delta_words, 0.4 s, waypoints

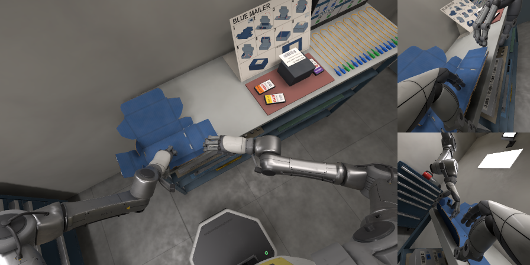R 2 848 247, -61 78 10, -77 -62 13, 59, tips 12 14 134, 25 88 135, 7 88 135, -11 89 131. L -184 876 194, -1 100 0, -22 0 -97, 89, tips 10 2 134, 25 -103 136, 7 -103 135, -11 -44 72. Base. Camera 1786, -6 93 36, 100 7 0

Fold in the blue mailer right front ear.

R left 2 open 1t500500500i500501500m500501500r500500500 L left 1 near 1 close 1t500500500i500500500m500500500r500500499 B500500500
